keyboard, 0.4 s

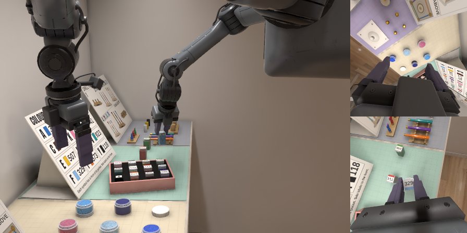R -59 412 1449, -18 84 51, 94 0 33, 27. L -226 269 792, 1 98 20, -69 -14 72, 94. Base. Camera 533, 0 24 97, 100 1 0

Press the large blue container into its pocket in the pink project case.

R> a16 r10 s29 q17 x9
